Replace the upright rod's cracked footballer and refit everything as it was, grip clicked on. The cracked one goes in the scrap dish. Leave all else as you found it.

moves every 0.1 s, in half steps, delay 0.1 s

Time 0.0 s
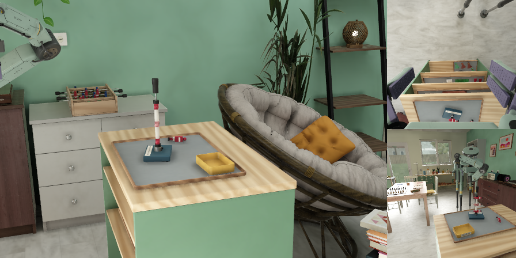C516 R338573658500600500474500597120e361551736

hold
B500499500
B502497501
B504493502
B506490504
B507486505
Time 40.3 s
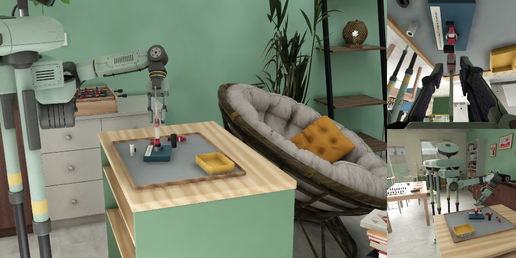C516 R467615698499584446600500498030e379581730

R500500500500500500479
Re502510502
hold
hold
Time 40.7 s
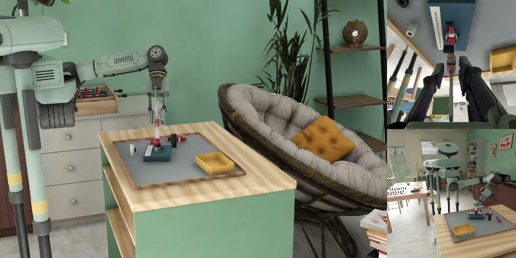C516 R467615698499584446600500498024e379582730

hold
hold
hold
hold
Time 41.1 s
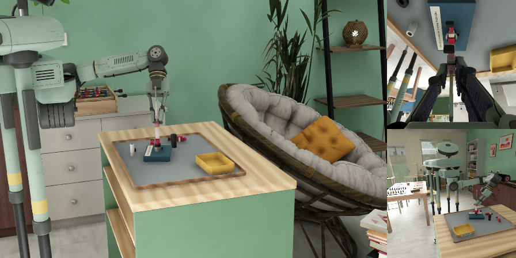C516 R467615698499584446600500498014e379582731

R500480500
R500458500
R500432500
R500410500
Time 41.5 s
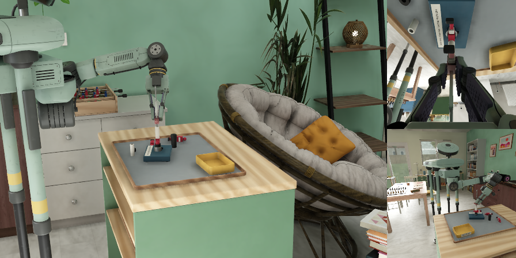C516 R467611698499584446600500498014e380580730

R500398500
R500396500
R500398500
R502406500
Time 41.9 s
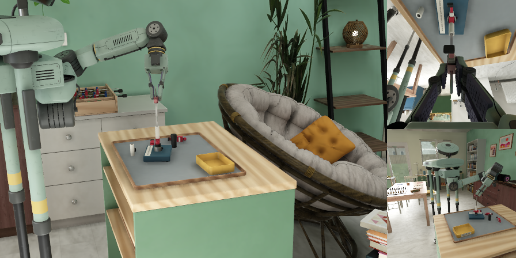C516 R467591698499584446600500498014e382569728

R504428498
R512452490
R534472476
R558484459
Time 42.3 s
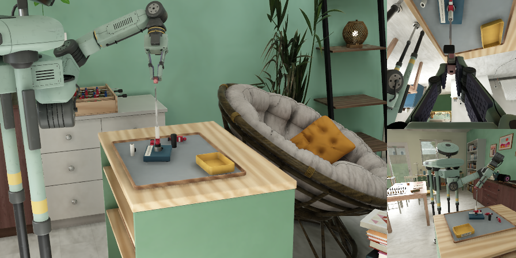C516 R468574697499584446600500498014e387560725

R575494445
R585500439
R587508437
R585516439
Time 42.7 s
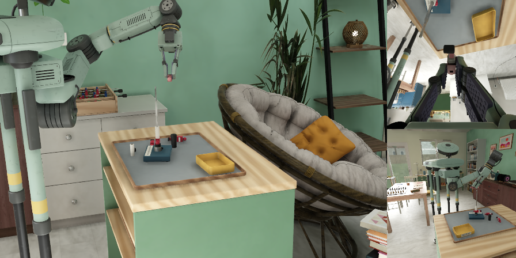C516 R483572686498584446600501497014e401556723

R583530441
R579542443
R571558449
R566574453
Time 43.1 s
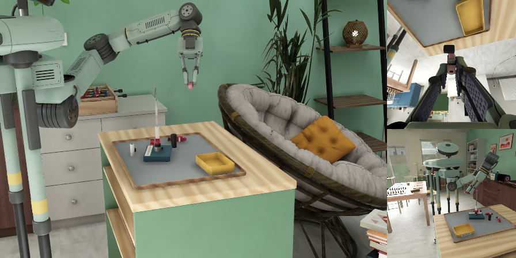C516 R501578673498584446600501497014e417555720

R556586461
R544592470
R532598478500498498500e524550508
R526604484
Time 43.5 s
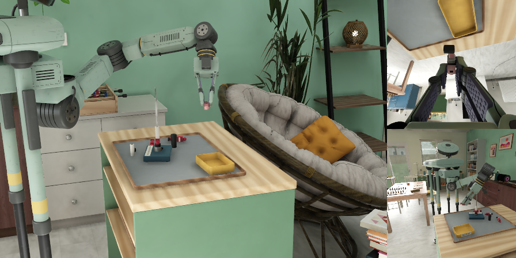C516 R513595665498584446600501498014e428562718

R518606490
R512604492
R506604494
R504594498
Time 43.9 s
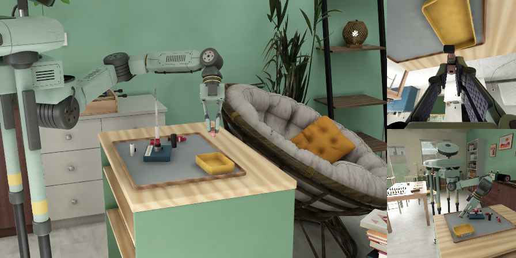C516 R517618662499584446600500498014e431573720

R500576500
R500552500
R500524500
R500506500
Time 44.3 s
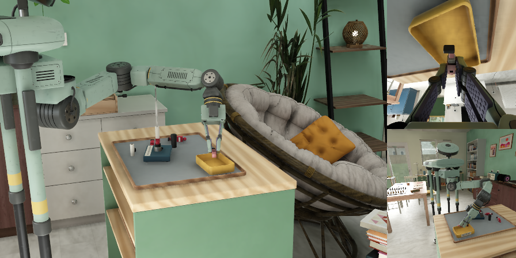C516 R518634661499584446600500498014e432581722

hold
hold
R500510502
R500522502
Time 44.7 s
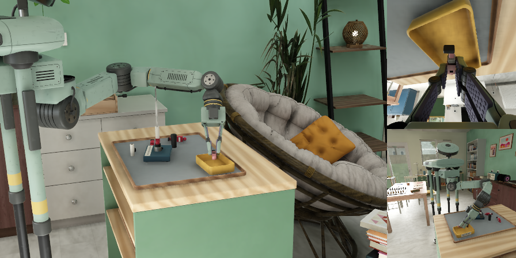C516 R518635661499584446600500498014e432581722

R500532500
R500532500
R500528500
R500518500500500500516
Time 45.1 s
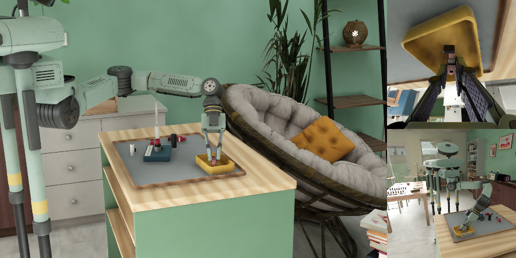C516 R518642661499584446600500498014e432584722

R500508500
R500502500
hold
hold
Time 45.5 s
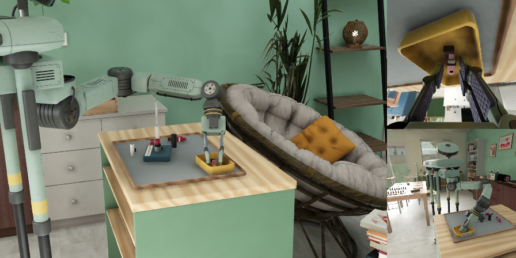C516 R518643661499584446600500498030e432585722

hold
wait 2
R500482500
R498464504
R490456520500496500500
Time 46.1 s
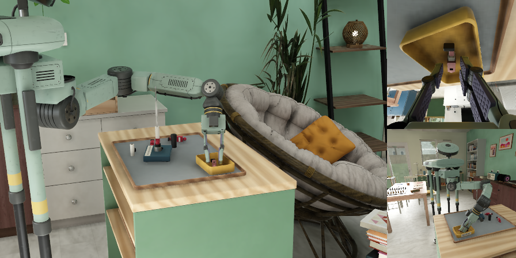C516 R518641661499584446600500498030e432584722

R480460540500490500500
R469466566500472500500
R459474584500454500500
R455482596498442500500e380480529
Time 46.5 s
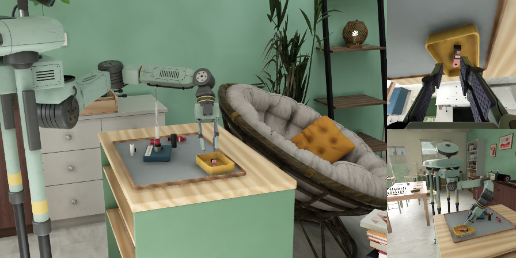C516 R513633672507584447599500513030e423579725

R455488594498440500500e382482519
R455492598500438500500e382476509
R453494598500438500500
R455496596500438500500
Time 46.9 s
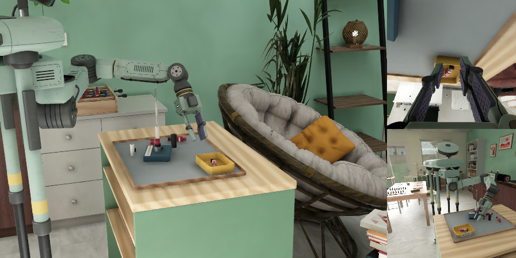C516 R503630693531584455583499556030e397574730

R455498598500438502500
R453500600500436502500
R453502600500436500500
R453502600500438500500e434458469
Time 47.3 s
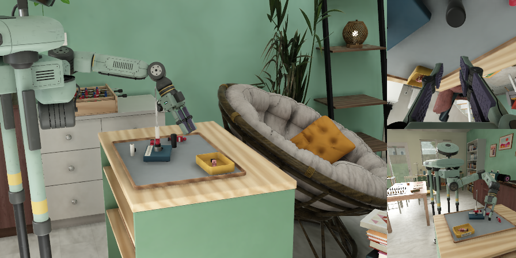C516 R493630714547584473549500587030e377566726

R453504596500442500500e450464471
R457510592500454500500
R461518580500468500500
R473524558
